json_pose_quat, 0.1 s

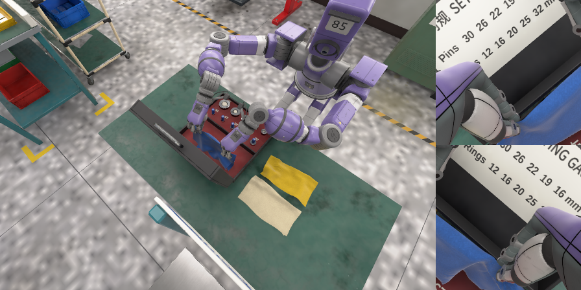R 669 -226 117, 14 2 -99, 97 17 15, 0, tips 15 36 126, 23 49 125, 5 49 126, -13 47 122. L 669 -67 117, 15 -2 -99, -97 17 -15, 0, tips 16 -37 125, 21 -50 126, 4 -48 125, -13 -47 122. Base. Camera 971 151 919, -34 -30 -89, -65 76 -1
{"right": {"position": [0.669, -0.226, 0.117], "rotation": [0.048, 0.640, 0.765, 0.056], "gripper": 0.000, "thumb": [0.015, 0.036, 0.126], "index": [0.023, 0.049, 0.125], "middle": [0.005, 0.049, 0.126], "ring": [-0.013, 0.047, 0.122]}, "left": {"position": [0.669, -0.067, 0.117], "rotation": [0.049, -0.643, 0.762, -0.055], "gripper": 0.000, "thumb": [0.016, -0.037, 0.125], "index": [0.021, -0.050, 0.126], "middle": [0.004, -0.048, 0.125], "ring": [-0.013, -0.047, 0.122]}, "base": [0.000, 0.000, 0.000]}

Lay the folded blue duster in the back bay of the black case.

{"right": {"position": [0.653, -0.226, 0.104], "rotation": [0.057, 0.639, 0.763, 0.072], "thumb": [0.017, 0.061, 0.117], "index": [0.020, 0.037, 0.121], "middle": [0.005, 0.043, 0.122]}, "left": {"position": [0.653, -0.067, 0.104], "rotation": [0.058, -0.642, 0.761, -0.068], "thumb": [0.017, -0.057, 0.118], "index": [0.020, -0.038, 0.121], "middle": [0.005, -0.045, 0.123]}}
